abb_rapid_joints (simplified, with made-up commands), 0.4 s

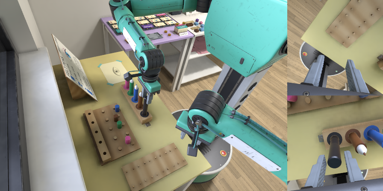R joints 77 32 -94 114 75 -84 88, 477 -79 152, 0 0 -100, -8 -100 0, 34. L joints 56 44 -59 115 81 -105 91, 477 189 202, -16 -8 -98, 43 -90 0, 40. Torso joints 662. Base. Camera 812 344 733, -41 -55 -72, -85 53 8
T_ROB_R: MoveAbsJ [77.2,31.7,-94.4,114.0,75.2,-84.3,88.0], v10, fine, tool0;
T_ROB_R: g_MoveTo 33.5;
T_ROB_L: MoveAbsJ [55.6,43.8,-59.0,115.5,80.7,-105.0,90.7], v10, fine, tool0;
T_ROB_L: g_MoveTo 39.8;
Set_torso [661.7];
Set_base [0.0,0.0,0.0];

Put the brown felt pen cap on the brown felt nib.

T_ROB_R: MoveAbsJ [79.9,32.4,-91.0,113.4,79.4,-87.4,91.6], v150, fine, tool0;
T_ROB_L: MoveAbsJ [55.5,43.8,-59.0,115.4,80.6,-104.9,90.6], v10, fine, tool0;
Set_base [0.1,0.0,0.0];
